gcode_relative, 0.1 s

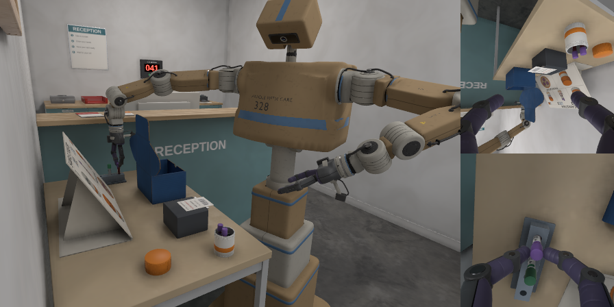R 342 -653 87, 0 0 -100, 18 98 0, 14, tips 0 -16 145, 0 14 145. L 330 172 200, 15 -85 -50, 98 17 1, 84, tips 0 51 146, 0 -50 146. Base. Camera 1051 482 494, -78 -56 -26, -59 80 4

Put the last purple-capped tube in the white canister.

T1 G91 G1 X0.0 Y0.0 Z0.0 A0.0 B0.0 C0.0 S0.0
T1 M100 (thumb) 0.0 5.2 -2.0
T1 M100 (index) 0.0 -7.1 -2.8
T2 G91 G1 X0.0 Y0.0 Z0.0 A0.0 B0.0 C0.0 S83.6
